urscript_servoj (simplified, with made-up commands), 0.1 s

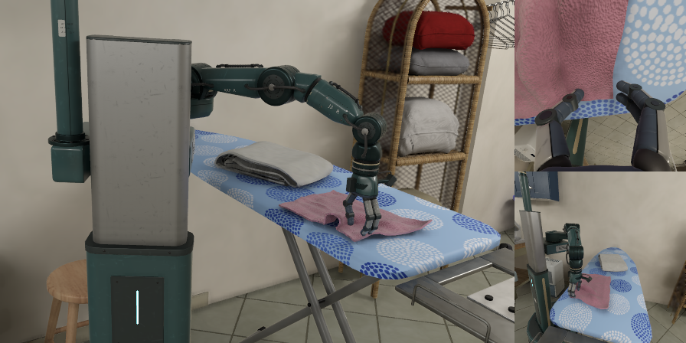R joints 42 77 76 40 -1 63 36, -63 -494 933, -1 0 -100, -91 -42 1, 43, tips 0 -29 122, 10 28 123, -10 28 124. Torso joints 790. Camera -1167 -163 1385, 95 -8 -29, -6 -100 6
servoj([0.7380, 1.3429, 1.3322, 0.6998, -0.0112, 1.0979, 0.6284])
rq_move(152)
set_thumb([0.000, -0.029, 0.122])
set_index([0.010, 0.028, 0.123])
set_middle([-0.010, 0.028, 0.124])
set_torso([0.790])

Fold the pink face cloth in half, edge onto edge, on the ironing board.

servoj([0.7487, 1.3315, 1.3648, 0.6977, -0.0107, 1.0661, 0.6283])
rq_move(153)
